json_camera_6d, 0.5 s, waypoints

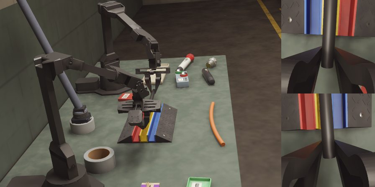R 8 117 1517, 13 77 62, 99 -4 -16, 14. L 57 -11 1846, 4 99 13, -98 1 18, 14. Camera 746, -10 -93 -36
{"right": {"position": [0.008, 0.117, 1.517], "rotation": [0.101, -0.637, 0.764, 0.987, -0.035, -0.160], "gripper": 0.014}, "left": {"position": [0.057, -0.011, 1.846], "rotation": [-0.178, 0.137, -0.974, -0.983, 0.015, 0.182], "gripper": 0.014}}

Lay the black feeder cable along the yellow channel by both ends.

{"right": {"position": [0.004, 0.131, 1.523], "rotation": [0.105, -0.648, 0.755, 0.983, -0.046, -0.177], "gripper": 0.010}, "left": {"position": [0.054, 0.002, 1.852], "rotation": [-0.190, 0.126, -0.974, -0.981, 0.023, 0.194], "gripper": 0.010}}
